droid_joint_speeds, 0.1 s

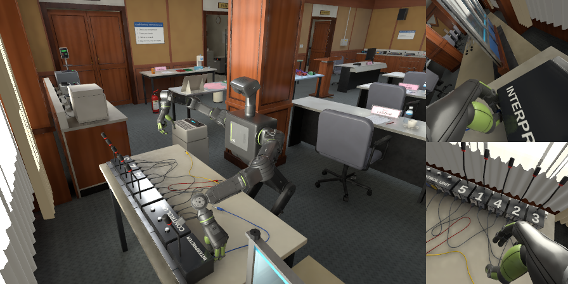R joints 136 80 -111 105 -68 89 -141, 380 -340 1080, -34 36 -87, 93 0 -36, 44, tips 15 17 124, 24 76 125, 7 77 125, -10 41 66, -21 39 60. L joints 91 36 -113 54 -110 89 -62, 584 446 843, 1 1 -100, 13 -99 -1, 4, tips 13 -37 124, 25 -56 126, 6 -55 125, -10 -43 56, -22 -42 51. Torso joints 363. Base. Camera 985 1022 1642, -52 -75 -40, -82 57 0

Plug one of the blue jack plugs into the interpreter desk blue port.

[0.00, 0.00, 0.00, 0.00, 0.00, 0.00, 0.00, 0.53, 0.000, 0.000, 0.000, 0.000, 0.000, 0.000, 0.000, 0.000, 0.000, 0.000, 0.000, 0.000, 0.000, 0.000, 0.000, 0.00, -0.02, 0.00, -0.02, 0.00, 0.00, -0.01, 1.00, 0.000, 0.000, 0.000, 0.000, 0.000, 0.000, 0.000, 0.000, 0.000, 0.000, 0.000, 0.000, 0.000, 0.000, 0.000, 0.000, 0.000, 0.000, 0.00]
